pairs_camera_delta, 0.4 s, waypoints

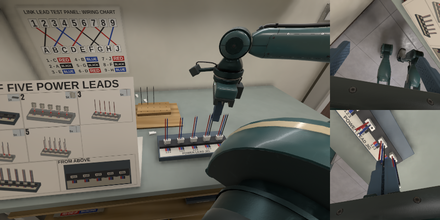R 158 20 437, 0 82 58, 26 -56 79, 1. L -463 70 136, 0 82 58, 73 -39 56, 110. Base. Head -43 35. Camera 405, 0 -82 -58

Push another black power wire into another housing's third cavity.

R: position x=+0 y=+3 z=+2 rotation rx=+0.3 ry=-0.1 rz=+0.0 grip=+11 | L: position x=+0 y=+0 z=+0
